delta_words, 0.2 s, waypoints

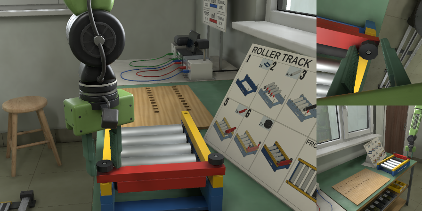R -104 325 592, 0 100 0, -82 0 -57, 39. Base. Camera 434, -1 32 95, 100 2 0

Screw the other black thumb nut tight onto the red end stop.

R right 0 ccw 21 B500500500
